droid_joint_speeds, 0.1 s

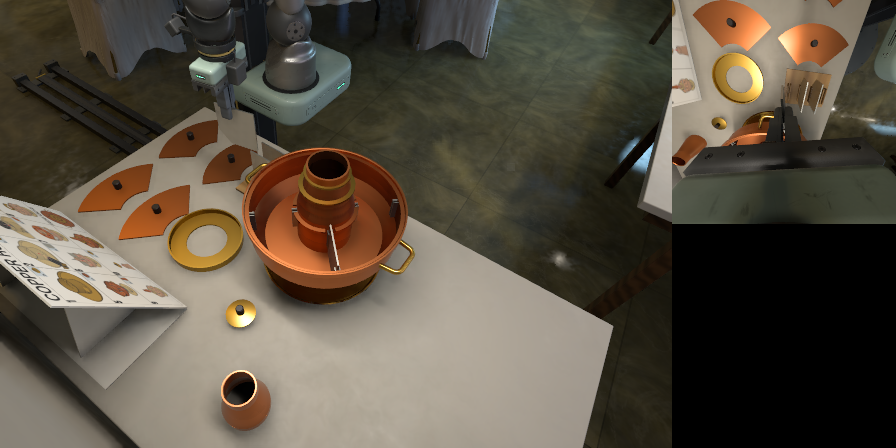R joints 123 8 58 116 -8 60 -74, 182 -369 959, 0 0 -100, -22 98 0, 2. Torso joints 408. Base. Camera 709 -803 1456, -31 53 -79, 82 57 6

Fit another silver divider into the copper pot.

[-0.70, 0.62, -0.01, -0.76, -0.56, 0.46, 0.08, 1.00, 0.000, 0.000, 0.000, 0.00]
